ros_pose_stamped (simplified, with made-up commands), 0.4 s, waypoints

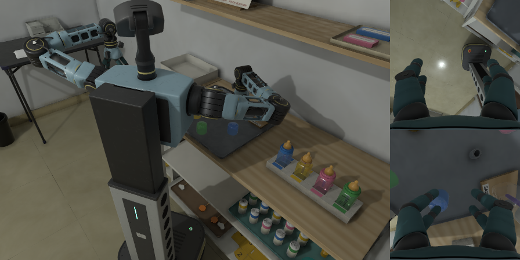R 477 -267 101, 0 0 -100, 66 -75 0, 56, tips 18 -36 131, 19 37 131, -19 36 131, -19 -36 131. L 329 341 289, 0 0 -100, 0 -100 0, 112, tips 19 66 131, 19 -66 131, -19 -66 131, -19 66 131. Base. Camera -681 -446 893, 73 27 -62, 34 -94 0
right_pose: {position: {x: 0.4774, y: -0.2669, z: 0.1005}, orientation: {x: 0.936, y: 0.353, z: -0.003, w: 0.001}}
right_gripper: {position: 0.0565}
right_thumb: {thumb_x: 0.0185, thumb_y: -0.0361, thumb_z: 0.1314}
right_index: {index_x: 0.0186, index_y: 0.0365, index_z: 0.1309}
right_middle: {middle_x: -0.0186, middle_y: 0.0358, middle_z: 0.1309}
right_ring: {ring_x: -0.0186, ring_y: -0.0362, ring_z: 0.1308}
left_pose: {position: {x: 0.3294, y: 0.3415, z: 0.2891}, orientation: {x: 1.000, y: 0.000, z: -0.001, w: 0.000}}
left_gripper: {position: 0.1117}
left_thumb: {thumb_x: 0.0186, thumb_y: 0.0661, thumb_z: 0.1311}
left_index: {index_x: 0.0186, index_y: -0.0661, index_z: 0.1310}
left_middle: {middle_x: -0.0186, middle_y: -0.0661, middle_z: 0.1310}
left_ring: {ring_x: -0.0186, ring_y: 0.0661, ring_z: 0.1310}
base: {forward: 0.0000, left: 0.0000, turn_left: 0.000}

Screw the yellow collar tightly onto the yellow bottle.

right_pose: {position: {x: 0.5155, y: -0.1516, z: 0.0778}, orientation: {x: 0.818, y: 0.575, z: 0.001, w: 0.000}}
right_gripper: {position: 0.0566}
right_index: {index_x: 0.0186, index_y: 0.0374, index_z: 0.1308}
left_pose: {position: {x: 0.3295, y: 0.3418, z: 0.2890}, orientation: {x: 1.000, y: 0.000, z: -0.001, w: 0.001}}
base: {forward: -0.0001, left: 0.0000, turn_left: 0.000}
